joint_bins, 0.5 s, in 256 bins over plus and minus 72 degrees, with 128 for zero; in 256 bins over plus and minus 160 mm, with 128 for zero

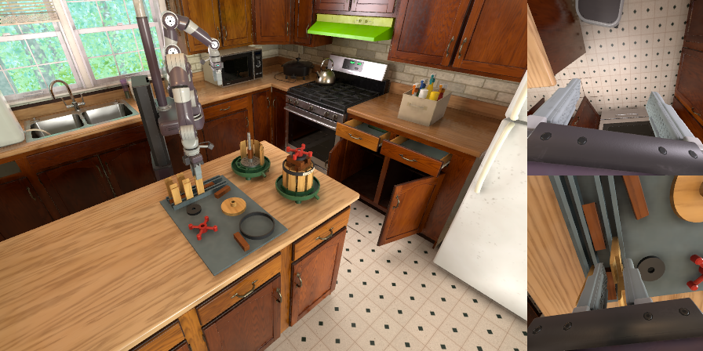R joints 100 26 31 104 1 20 64, 2 -526 1052, 1 1 -100, 27 -96 0, 26. L joints 0 2 -8 134 1 51 -1, 319 186 1272, 0 -1 -100, 1 100 -1, 94. Torso joints 895. Base. Camera -99 -1649 1777, 30 77 -57, 92 -38 -3

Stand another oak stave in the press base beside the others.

128 129 128 128 128 127 128 0 128 128 128 128 128 128 128 255 128 128 128 128
